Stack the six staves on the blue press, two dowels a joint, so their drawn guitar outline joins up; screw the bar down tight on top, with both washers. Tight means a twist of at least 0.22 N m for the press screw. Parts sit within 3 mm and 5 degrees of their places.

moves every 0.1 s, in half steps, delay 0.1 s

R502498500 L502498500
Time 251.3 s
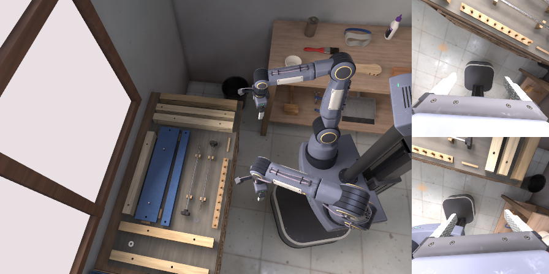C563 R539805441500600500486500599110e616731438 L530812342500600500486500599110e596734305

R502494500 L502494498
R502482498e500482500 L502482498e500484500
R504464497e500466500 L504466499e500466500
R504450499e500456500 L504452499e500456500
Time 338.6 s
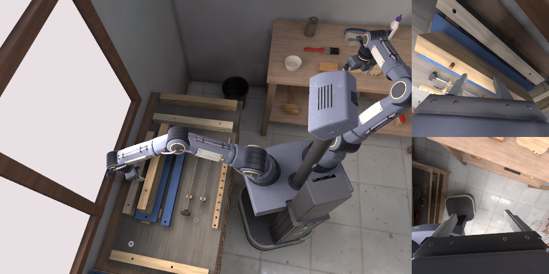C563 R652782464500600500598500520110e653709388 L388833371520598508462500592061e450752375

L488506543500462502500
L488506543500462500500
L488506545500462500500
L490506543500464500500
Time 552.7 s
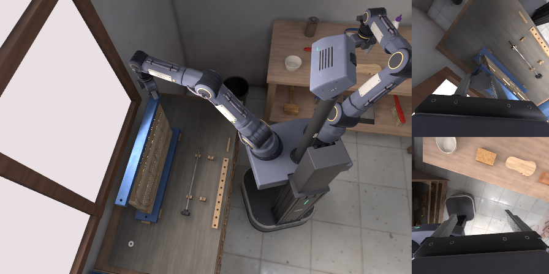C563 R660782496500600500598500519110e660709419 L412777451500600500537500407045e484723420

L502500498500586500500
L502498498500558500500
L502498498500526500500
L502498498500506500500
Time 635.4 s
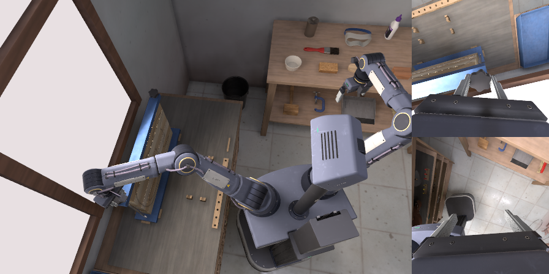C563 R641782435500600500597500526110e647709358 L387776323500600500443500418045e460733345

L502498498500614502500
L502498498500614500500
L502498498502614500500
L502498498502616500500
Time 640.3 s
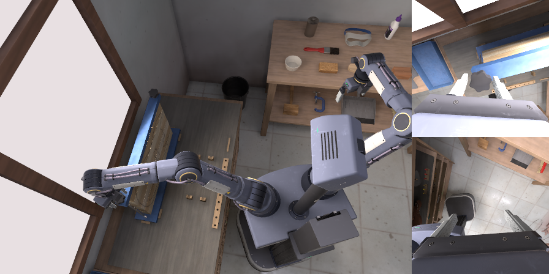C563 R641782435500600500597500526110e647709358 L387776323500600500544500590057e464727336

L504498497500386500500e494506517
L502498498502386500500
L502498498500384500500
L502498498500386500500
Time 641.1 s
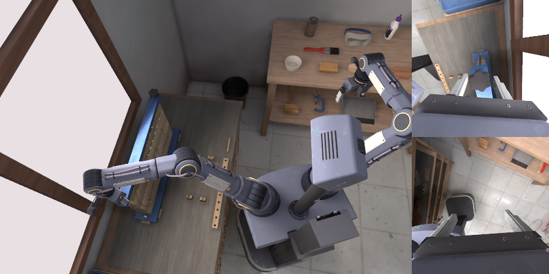C563 R641782435500600500597500526110e647709358 L387777323500600500407500536057e462730341

L504498499500386500500
L504500499500384500500
L502498498500396500500
L502498498500416500500
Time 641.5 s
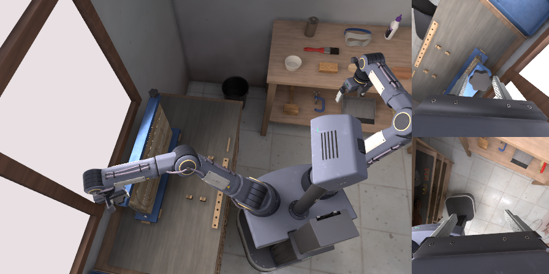C563 R641782435500600500597500526110e647708359 L387777323500600500411500455057e461731344

L502498498498444500500
hold
L502498498500494502500
hold
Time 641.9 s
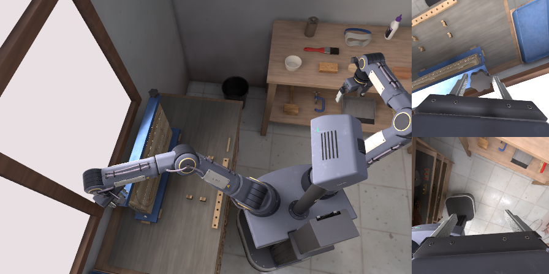C563 R641782435500600500597500526110e647709359 L387777323500600499438500422057e461732345

L504498497500500500460
L502498498500500500460
L502498498500500500460
hold
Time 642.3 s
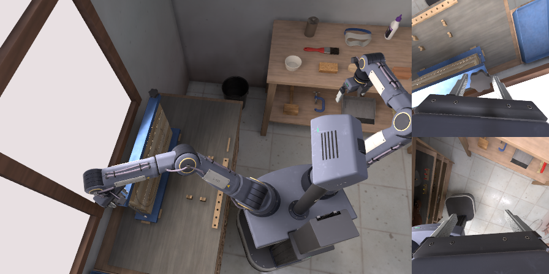C563 R641782435500600500597500526110e647709359 L387777323500600500438500421057e461732345

L502498500500500500460
L502498498500500500490
L502498498500526500490
L502498498500570500490
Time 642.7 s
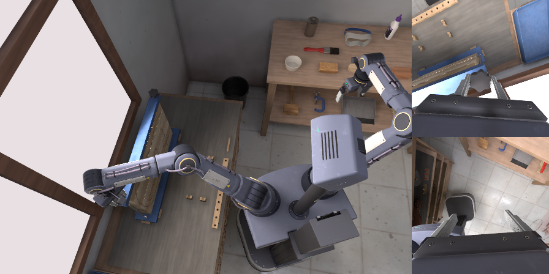C563 R641782435500600500597500526110e647709359 L387777323500600500438500421045e461732345

L502498498500602500500e503496494
L502498498500614500500
L502498498500616500500
L502498498500616500500
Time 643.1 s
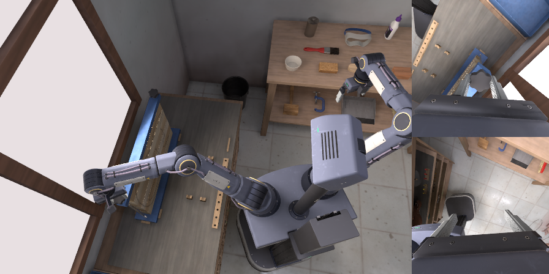C563 R641782435500600500597500526110e647709359 L387777323500600500404500473045e462731343

L502498498502614500500
L502498498502614500500
L502498498502616500500
L500498498502618500500e501500492
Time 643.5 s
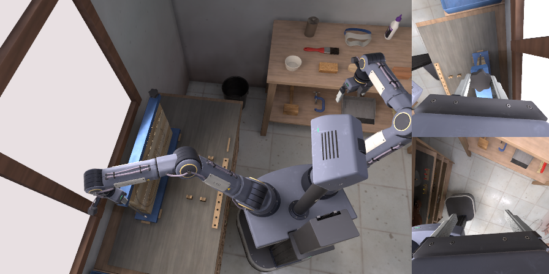C563 R641782435500600500597500526110e647709359 L387777323500600500415500553045e463729340

L500498498502616500500
L500498500500614500500
L500498500500614500500
L500498500500616500500
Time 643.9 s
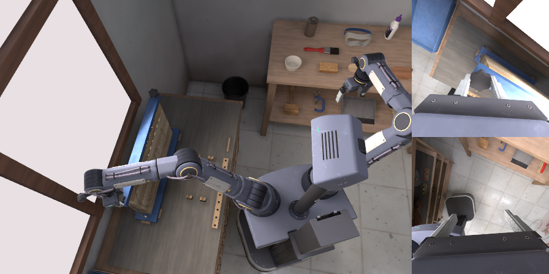C563 R641782435500600500597500526110e647709359 L387777323500600500482500598045e464728338

L500498500500616500500
L500498500500616500500
L500498500500616500500
L500498500500614500500
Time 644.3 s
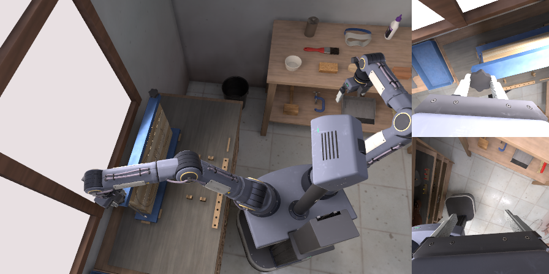C563 R641782435500600500597500526110e647709358 L387777323500600500562500579045e464726335

L500498500500614500500
L500498500500614500500
L502498500500616500500
L502498500500618500500
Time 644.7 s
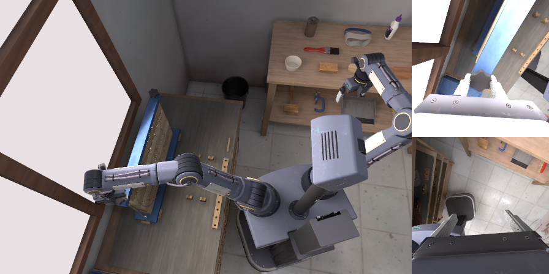C563 R641782435500600500597500526110e647709358 L387777323500600500600500508045e465726333

L502498500500616500500
L502498500500614500500e498502498
L502498500500604500500
L502498500500584500500
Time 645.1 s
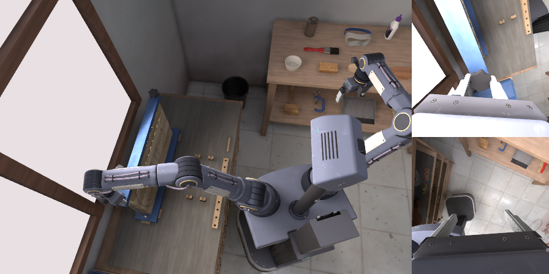C563 R641782435500600500597500526110e647709358 L387777323500600500572500431045e465726331

L502498500500556500500
L502498500500528500500
hold
hold
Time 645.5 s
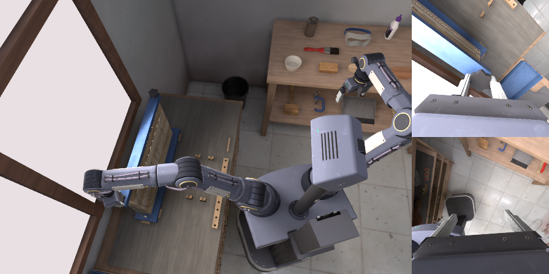C563 R641782435500600500597500526110e647709358 L387777323500600500536500407045e465726330

L502498500500500500514
L502498500500500500513
hold
hold
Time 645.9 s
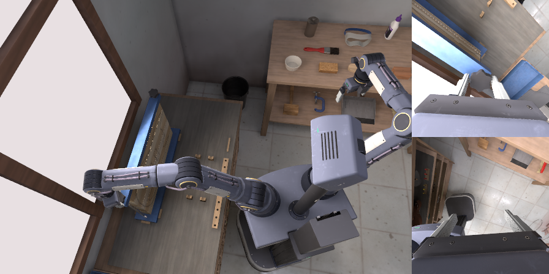C563 R641782435500600500597500526110e647709358 L387777323500600500536500407058e465726330

L504498497500492500500
L504498497500454500500
L502498500500412500500
L502498500500390500500
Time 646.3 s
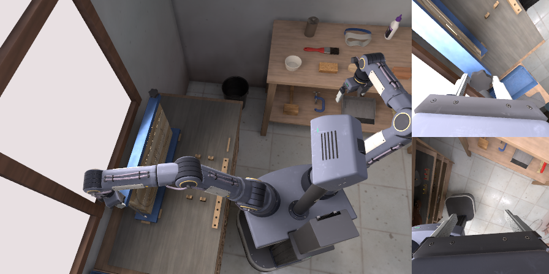C563 R641782435500600500597500526110e647709358 L387777323500600500555500416058e465726330

L502498498500382500500
L502500498500382500500
L502500500500386500500
L504498497500384500500
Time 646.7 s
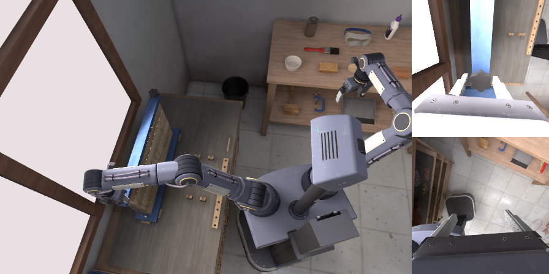C563 R641782435500600500597500526110e647709358 L387777323500600500599500485058e464726332

L504498497500386500500
L502498498500386500500
L502498500500386500500
L502498500500386500500
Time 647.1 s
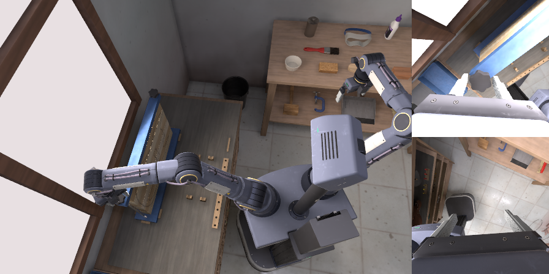C563 R641782435500600500597500526110e647709358 L387777323500600500578500563058e464726334

L502498498500384500500e494506517
L502498498500386500500
L502498500500386500500
L504498499502384500500
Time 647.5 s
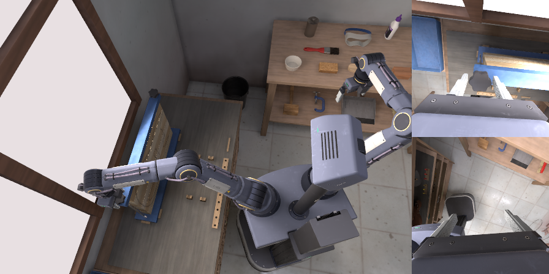C563 R641782435500600500597500526110e647709358 L387777323500600500507500600058e464727337

L504498497502384500500
L504498497500386500500
L502498500500386500500
L502500498500386500500e494510517
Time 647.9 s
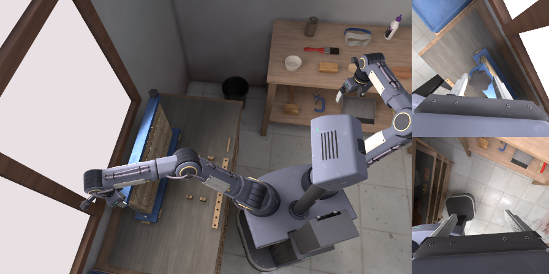C563 R641782435500600500597500526110e647709358 L387777323500600500430500571058e463728339

L502500498500386500500
L502498500500384500500
L502498498500384500500
L502498498500384500500
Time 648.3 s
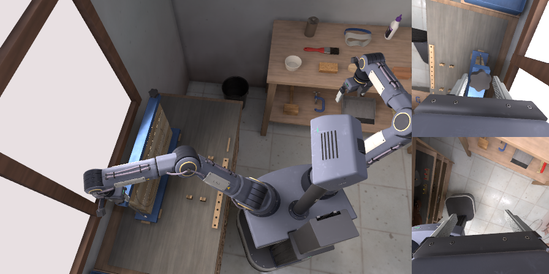C563 R641782435500600500597500526110e647709358 L387777323500600500400500496058e462730342

L502498498500388500500
L502498498500406500500
L502498498500428500500
L504498497500460500500
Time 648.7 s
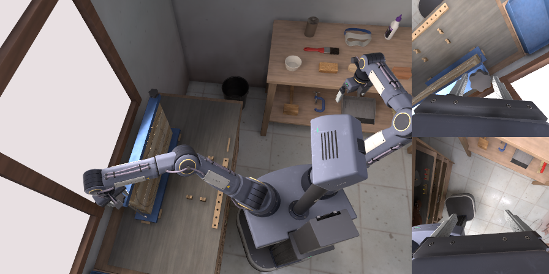C563 R641782435500600500597500526110e647709358 L387777323500600500428500430058e461731344

L504498499500484500500
hold
L502498498500500500460
L502498498500502500460
L502498498500502500460
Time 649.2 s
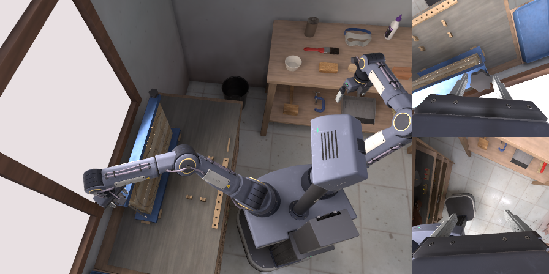C563 R641782435500600500597500526110e647709358 L387777323500600500438500422058e461732345

hold
L504498497500500502460
L504498497500500502490
L504498497500508500490
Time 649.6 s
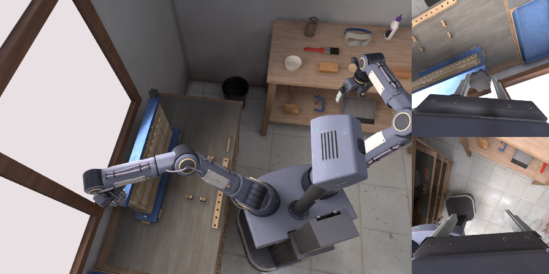C563 R641782435500600500597500526110e647709358 L387777323500600500437500422045e461732345

L502498498500546500490e498502500
L502498498500588500500
L502498498500612500500
L502498498500614500500
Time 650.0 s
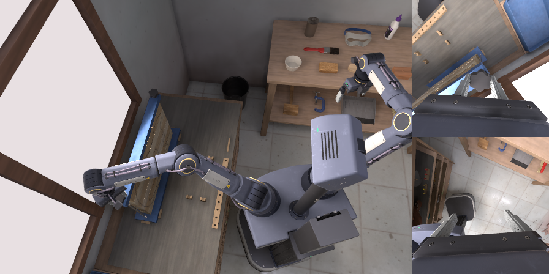C563 R641782435500600500597500526110e647709358 L387777323500600500416500446045e461731344

L502498498500616500500
L502498498500616500500
L502498498502614500500
L502498498502616500500e501498490
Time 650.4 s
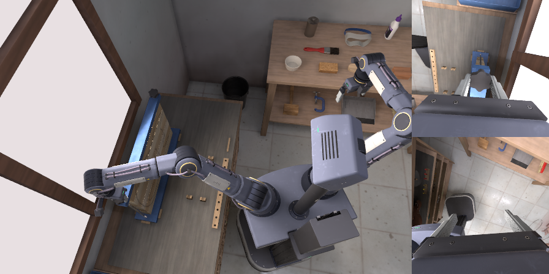C563 R641782435500600500597500526110e647709359 L387777323500600500403500526045e463729341

L500498498502614500500
L500498498502614500500
L500498498502618500500
L500498498502614500500
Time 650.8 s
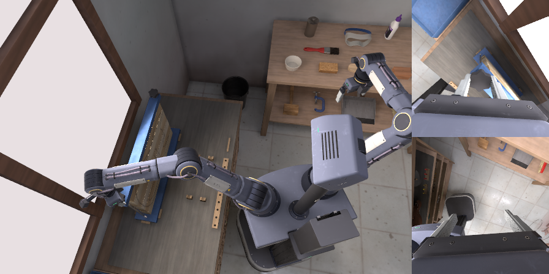C563 R641782435500600500597500526110e647709358 L387777323500600500455500589045e463728339

L500498498502616500500
L500498500502614500500
L500498500502614500500
L500498500500616500500
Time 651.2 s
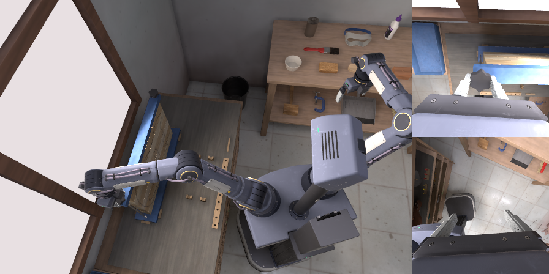C563 R641782435500600500597500526110e647709358 L387777323500600500535500594045e464727336

L500498500500616500500
L500498500500616500500
L500498500500616500500e497502494
L500498502500616498500
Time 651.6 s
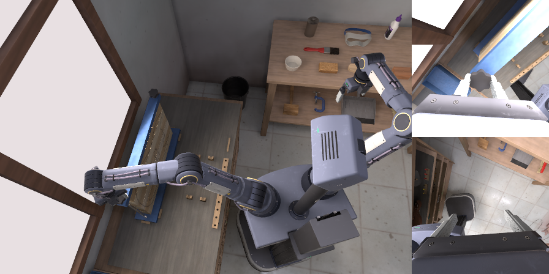C563 R641782435500600500597500526110e647709358 L387777322500600500593500538045e465726333

L500498502500616498500
L502498502500616500500
L502498502500616500500
L502498502500612500500
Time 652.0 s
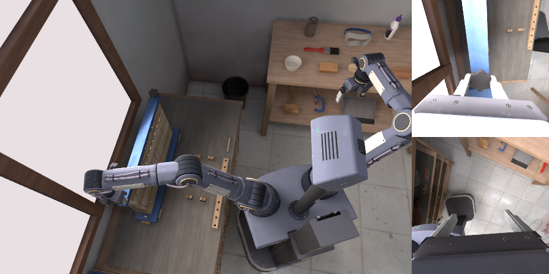C563 R641782435500600500597500526110e647709358 L387777322500600500590500456045e465726332

L502498502500594498500
L502498502500568498500
L504498499500540498500
hold
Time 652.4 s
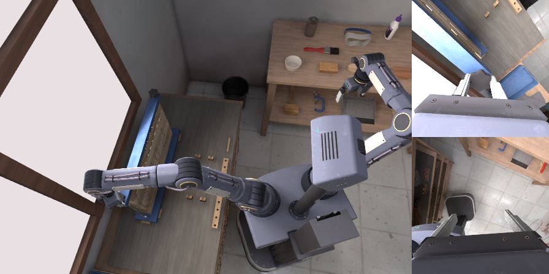C563 R641782435500600500597500526110e647709358 L387777323500600500543500410045e465726330

hold
hold
L504498499500500500515
L504498499500500500513
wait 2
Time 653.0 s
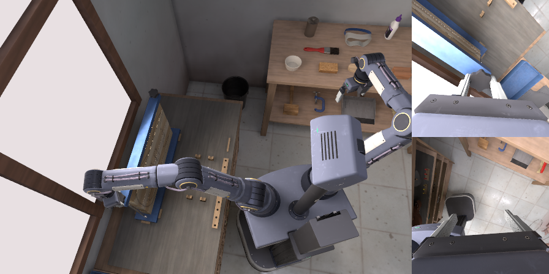C563 R641782435500600500597500526110e647709358 L387777323500600500536500407045e465726329

hold
L502498500
L502498500500474500500
L502498498500430500500
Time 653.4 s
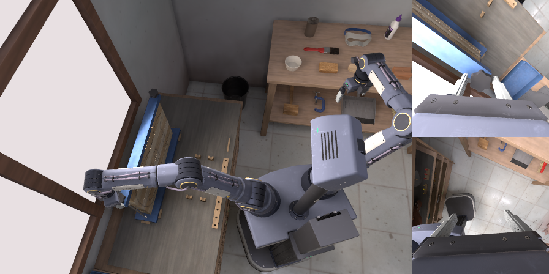C563 R641782435500600500597500526110e647709358 L387777323500600500537500407058e465725329

L502498498500396500500
L502498500500386500500
L502498500500384500500
L502498498500388500500e496502517
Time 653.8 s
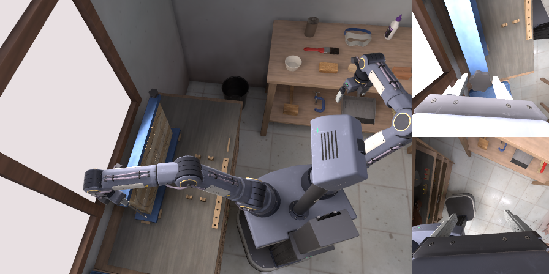C563 R641782435500600500597500526110e647709358 L387777323500600500590500456058e465726331

L502498498500386500500
L502500500500386500500
L504500497500382500500
L504498497500386500500
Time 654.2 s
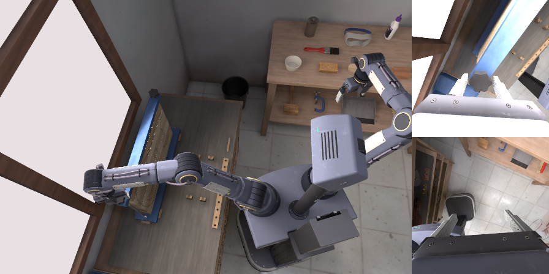C563 R641782435500600500597500526110e647709359 L387777323500600500593500537058e464726334

L504498497500386500500
L502498500500386500500
L502498500500386500500
L502498498500386500500
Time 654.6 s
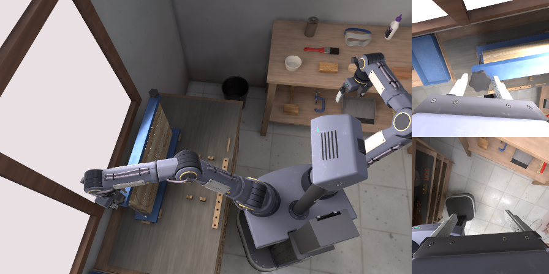C563 R641782435500600500597500526110e647709359 L387777323500600500536500593058e464727336

L502498498500384500500e494508517
L502498498500386500500
L502498500500386500500
L502498500500384500500
